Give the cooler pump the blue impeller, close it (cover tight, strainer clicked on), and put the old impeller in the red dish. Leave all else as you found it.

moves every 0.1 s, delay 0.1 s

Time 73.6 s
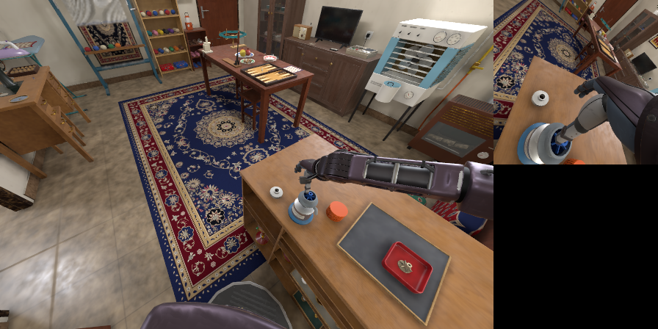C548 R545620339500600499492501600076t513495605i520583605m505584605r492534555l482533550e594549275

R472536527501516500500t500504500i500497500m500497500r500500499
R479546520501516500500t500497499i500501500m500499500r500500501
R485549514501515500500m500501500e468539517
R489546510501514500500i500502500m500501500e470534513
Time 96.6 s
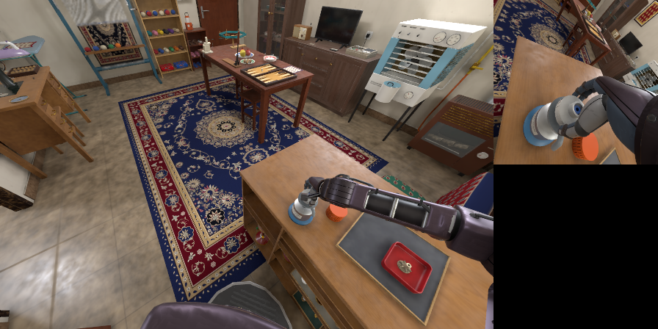C548 R556631327500600500508500600060t514502604i520575605m504574605r492536547l482535543e603566261

R499491499m501516500r500498505l500498504
R500483499500501500500t499492499i500509499r500499503l500499503
R507475499500502500500t500501501r500500502l500500502
R519472498500503500500t500504501r500500502l500501503
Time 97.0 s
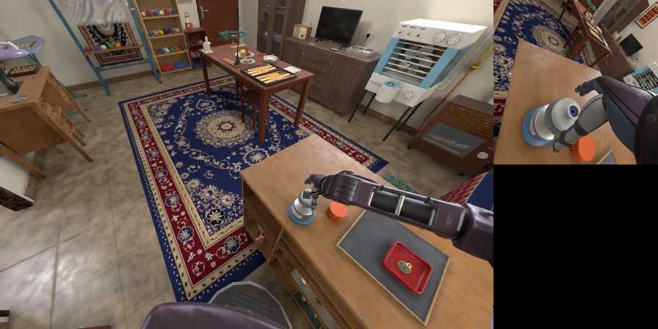C548 R557625327500600500508500600081t513486602i520589604m505589605r492534551l482533547e605563260

R533477498500504500500t500503501e513482480
R544488498500504500500e514486475
R547503499500504500500r500500502l500500501
R544517499500504500500r500500502l501499501
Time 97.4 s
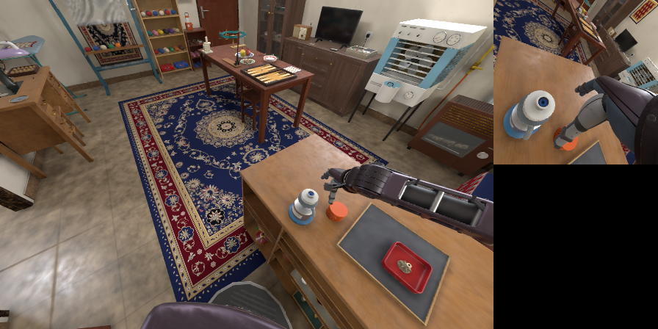C548 R573619327500600500514500599081t513489603i520588605m505590605r492534553l482534549e610558251

R538528498500505500500
R530537498500505499500
R524539499500504499500
R518537499500503500500
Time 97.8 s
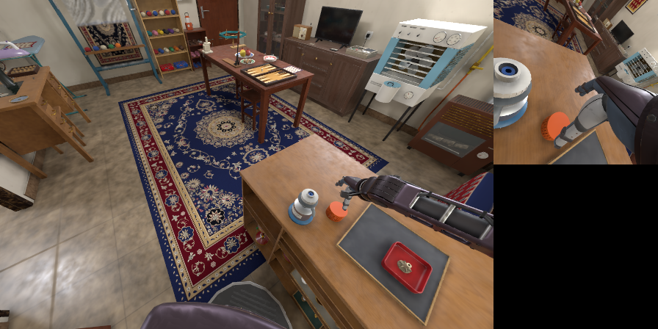C548 R587633326500600499520501598081t513489603i520588605m505590605r492534555l482533550e610564247

R514531499500503500500
R510525499e497509503
R506516499501502499500
R503507499
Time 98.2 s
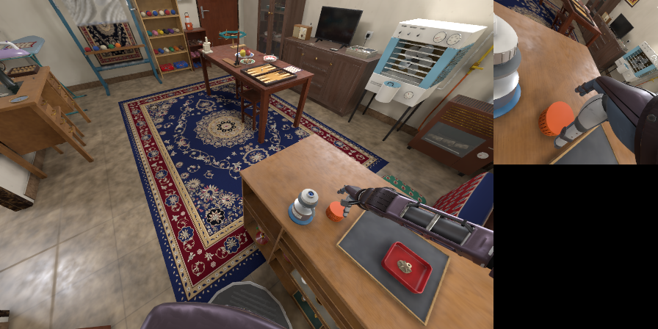C548 R592644326500600500523500597081t513489603i520588605m505590605r492534555l482533550e609568248

hold
R499499500500500500500
hold
hold
R498508499t500501500i500501500m500499500
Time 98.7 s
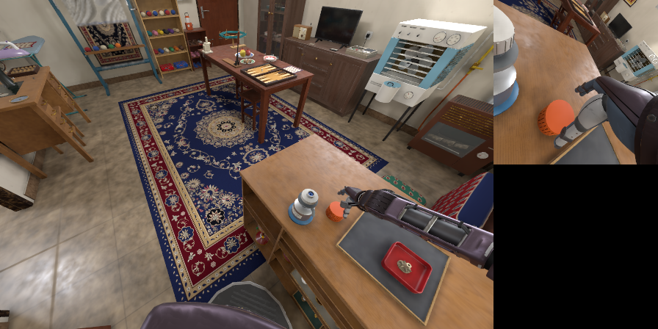C548 R592644326500600500523500597081t513489603i520588605m505590605r492534555l482533550e609569248

R498516499
R498522499
R498524500t500502501i500498501
R498522500t500508503i500495502m500496501
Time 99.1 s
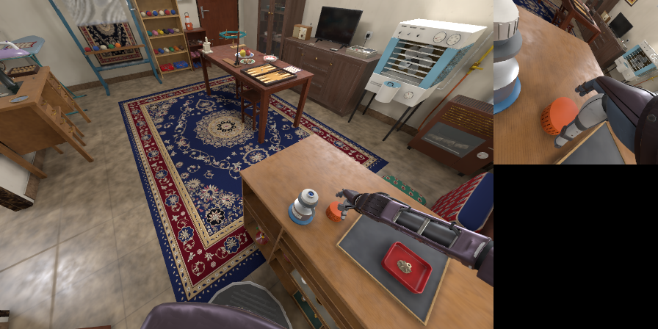C548 R592651326500600500523500597081t513490603i520589604m505589605r492534555l482533550e607574249

R499518500t500505501i500495501m500495500
R499511499t500504500i500496500m500495500
R499505499t500503500i500497500m500496500
R500501500t500503500i500497500m500495500
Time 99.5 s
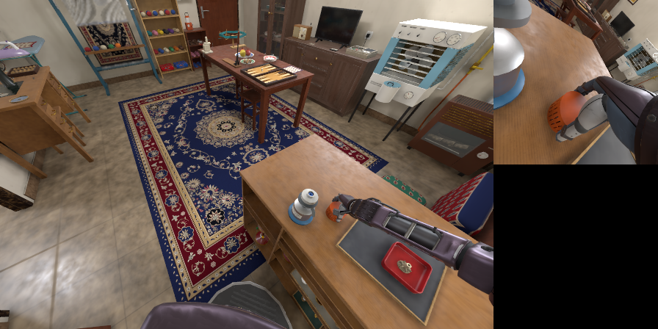C548 R592658326500600500523500597074t513497605i520583606m505584605r492534555l482533550e606577250

Rt500504500i500496500m500495500
Rm500495500
Rt500503500i500497500m500495500
Rt499499500i500496500m500495500
Rm500501500
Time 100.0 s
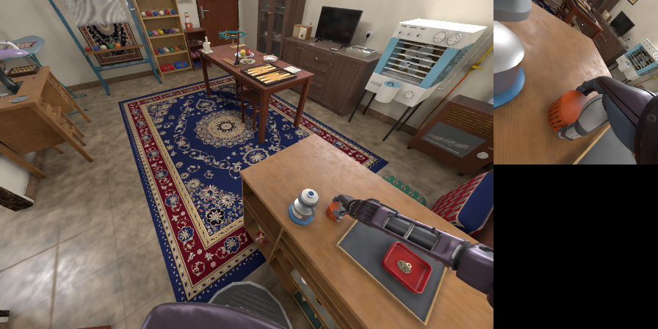C548 R592658326500600500523500597065t513500605i520578606m505578605r492534555l482533550e606577250

Ri500496500
Rt500505501i500501500m500498500
Rt501515500i500496500m500492499r500500499l500500498
Rt502524500i499491501m500488499r500500497
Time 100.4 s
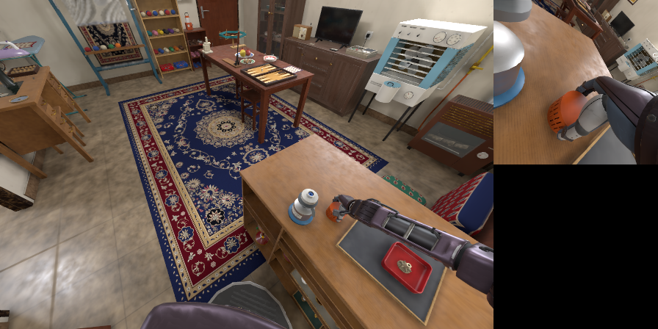C548 R592658326500600500523500597064t513501605i520577606m505577605r492534555l482533550e606577250

Rt501524499i499488500m500488499
R499494499i499487500m500487499l501500498
R499484499r500500498
R497472500500498500500r500500498l501500498
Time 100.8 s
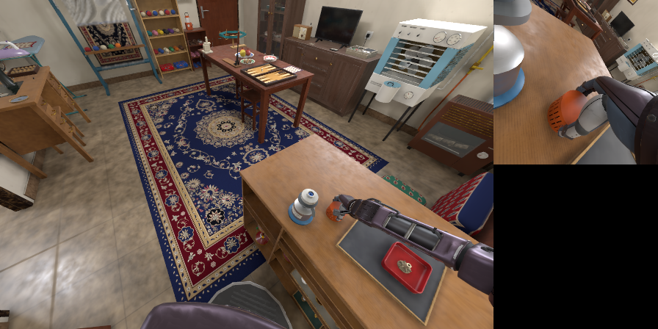C548 R592655326500600500523500597061t513502605i520576606m505577605r492534552l483533547e607576249

R494461500500494500500r500500498l500500498e509474496
R492455500500489500500
R488452500500487500500r499500498l500500498
R483452500499486500500
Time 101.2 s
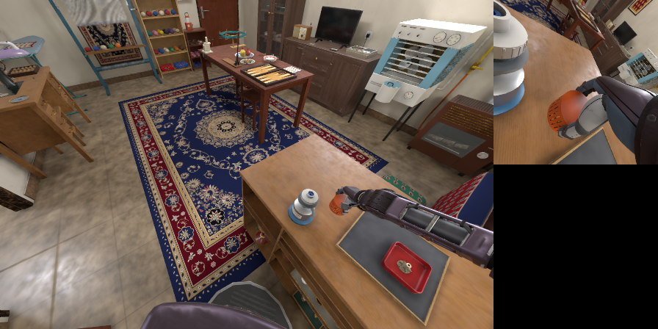C548 R589639326500600500511500599061t513502605i520576606m505577605r492533550l483533545e610565247

R480453500499486500500
R476454501500485500500
R472457500500485500500t502523499r500501499l500501499e501475502
R466464500500486500500
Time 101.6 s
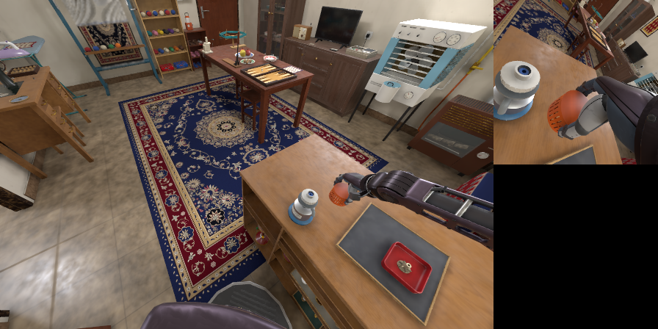C548 R580620326500600500490500600061t513502605i520576606m505577605r492533549l482533544e611555246

R459475501499486500500
R456487501499487501500
R459496501500488501500
R465501501500490500500
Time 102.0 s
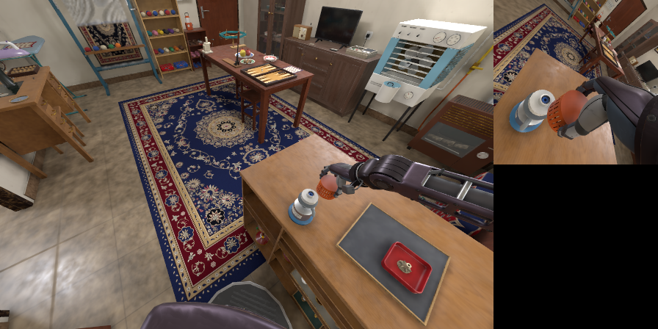C548 R564613327500600500472500596061t513502605i520576606m505576605r492534548l482534543e609552252

R472503501500492500500t501523499r500501499l500501499
R481502500500495500500
R491501500
R497500499
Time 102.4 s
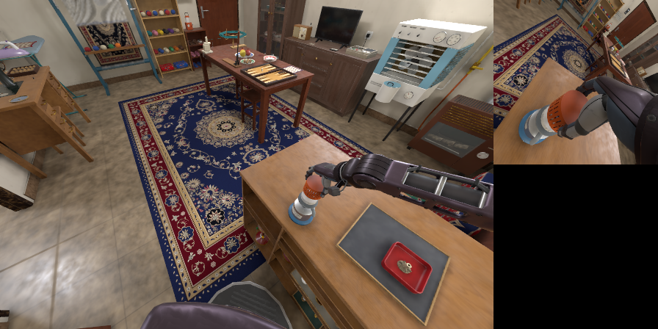C548 R556614327500600500465501594061t513502605i520576606m505576605r492535547l482535543e607552256

hold
hold
R498506499t501529497i498485500m500484498r500501500
R498512499t503546488i498475497m500476494l500500501
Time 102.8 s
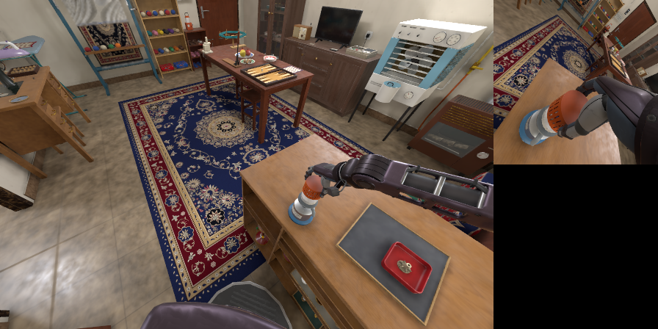C548 R556615327500600500465500594061t513502605i520576606m505576605r492535547l482535542e607553257

R498515499t504555482i498470495m499471492
R499515500t504555481e498506503
R498515499i497469495m500470492e498506503
R498515499
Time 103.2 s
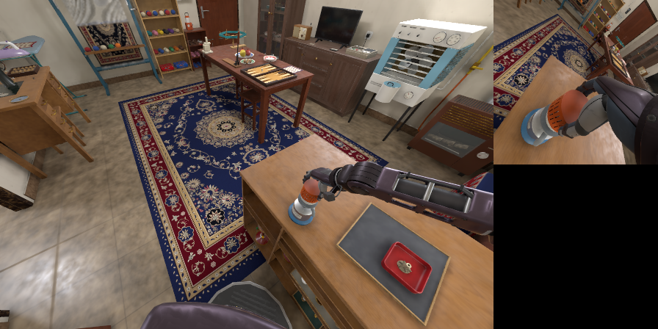C548 R556622327500600499465501594060t513504605i520576606m504576605r492536547l481535543e606556258

R499515499l500500499
R499514500
R499513500
R499511500
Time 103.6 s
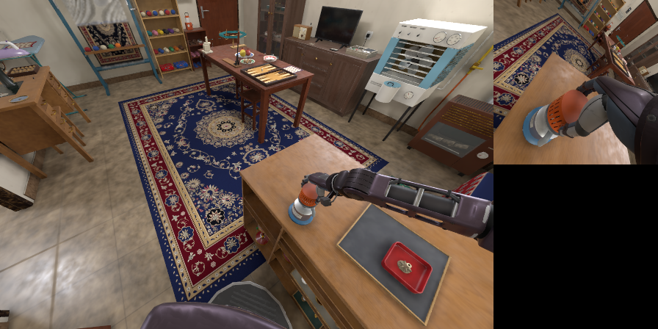C548 R556627327500600500465500594060t512503605i520575606m505576605r492536547l481535542e606559258

R499511499
R499514500
R499514500t506555481i498470495m499470492
hold
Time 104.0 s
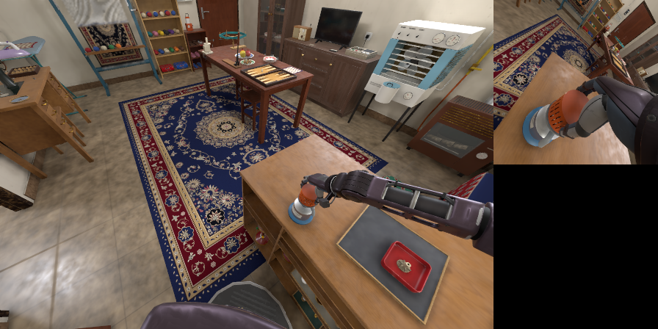C548 R556628328500600501465499594060t511503604i520575605m505576605r492536547l481535542e606561259

hold
hold
R500516500
R500518500
R500518500
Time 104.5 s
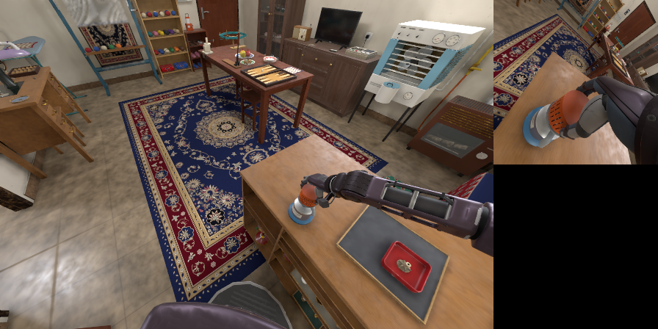C548 R556628328500600502465499594060t510502604i520574605m504575605r492536547l481535542e606561260

hold
R500517500498500500500
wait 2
R500513500t503531496i499485499m501485498
R500508500t501500500i500500501m500499500
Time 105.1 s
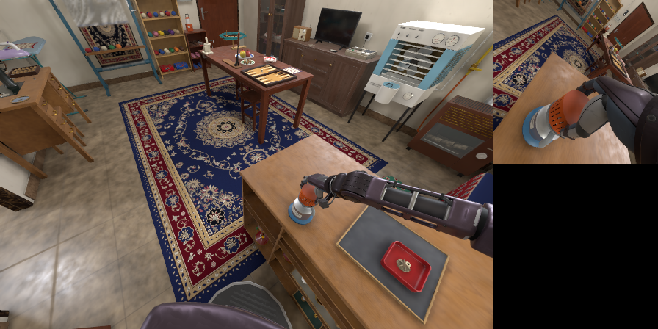C548 R556628328500600502465498594060t510502604i520575605m504575605r492536547l481535542e606561260

R500503500t500498500i500502500m500502500
R500499500t500496499i500504500m500503500
R499496500t500490499i500509499m500509500r500500501l500500501
Rt502486497i500511499m501513500r500497503l501498504
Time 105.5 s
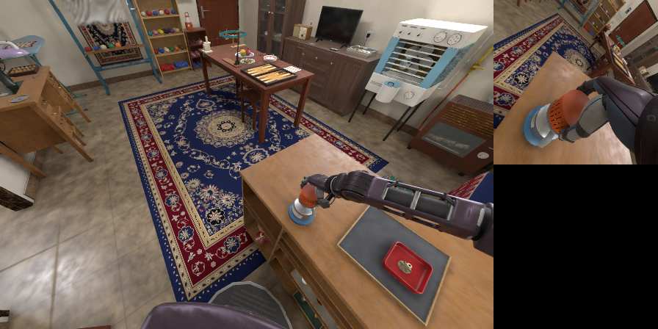C548 R556628327500600500465500594070t510497604i520580605m504580605r492536547l481535543e606560258

R499497499t502490499m501510501r500498505l501499503
R499496500t502497500i500505500r500499503l501499505
R499489500r500500502
R498479499r500500502l500499503e503485497
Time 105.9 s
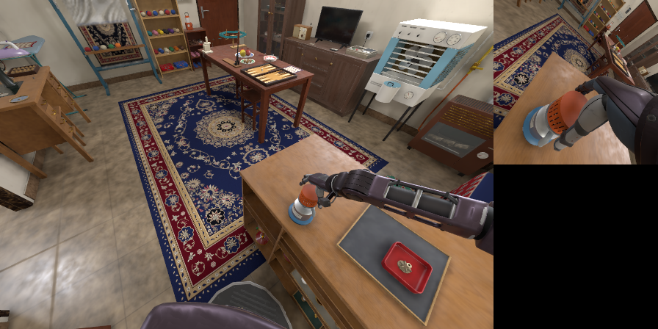C548 R556626327500600500465500594081t512488603i520589604m505590606r492534551l482533548e606559258

R497467497l500499502e503478497
R494461494r500500502l500500501
R488461486r500500502l500500501
R482465478
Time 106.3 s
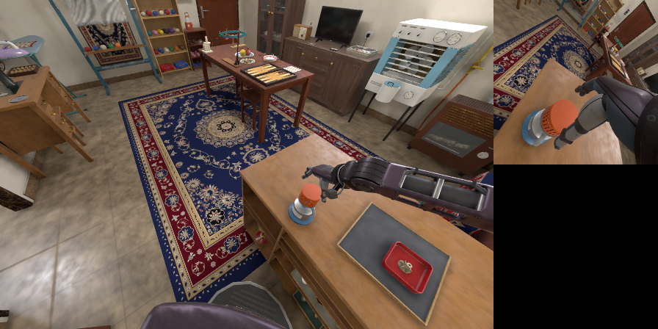C548 R554611324500600500465500594081t512489603i520588605m505590606r492534554l482533549e608550255

R479474474r500500502
R479482475
R482488480
R486491485
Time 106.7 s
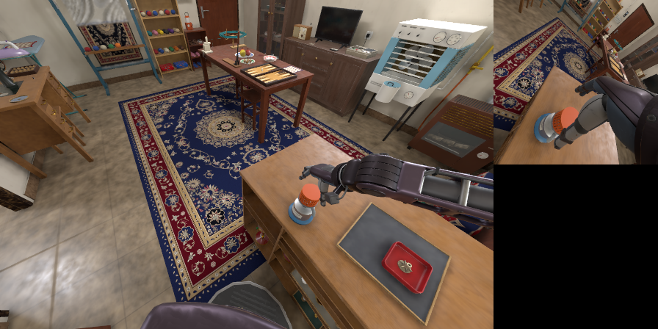C548 R546603315500600500465500594081t512489603i520588605m505590606r492534556l482533550e608547254

R492495491
R496498496
hold
hold
hold
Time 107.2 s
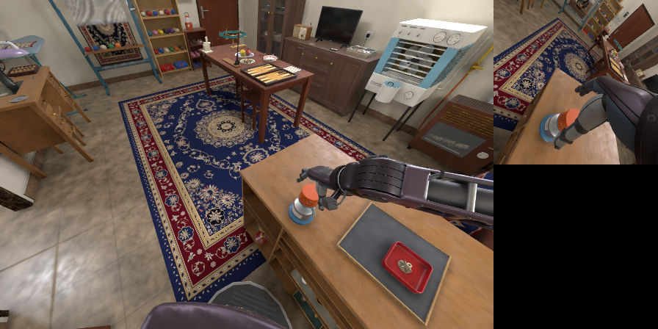C548 R545601312500600500465500594081t512489603i520588605m505590606r492534556l482533550e608546253

hold
hold
R498500500
hold
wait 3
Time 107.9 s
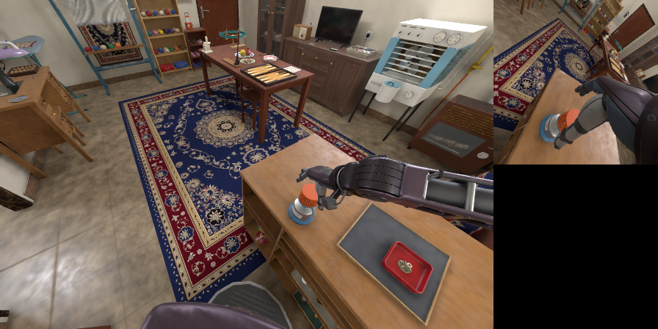C548 R544601312500600500465500594081t512489603i520588605m505590606r492534556l482533550e608546254

hold
hold
hold
hold
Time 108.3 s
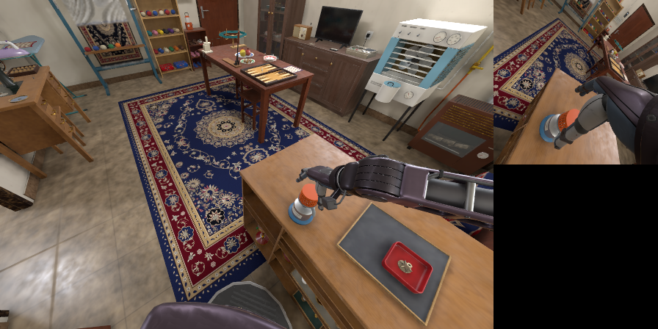C548 R544601312500600500465500594081t512489603i520588605m505590606r492534556l482533550e608546254

hold
hold
hold
hold
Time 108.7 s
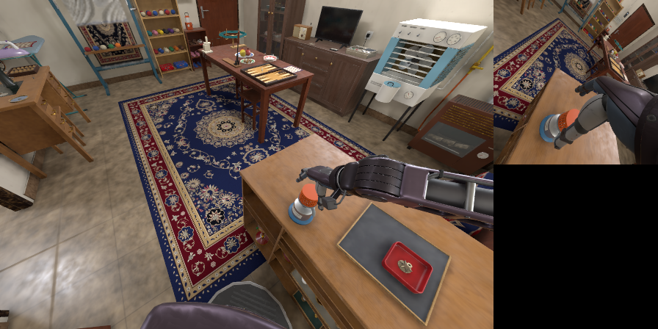C548 R544601312500600500465500594081t512489603i520588605m505590606r492534556l482533550e608546254

done
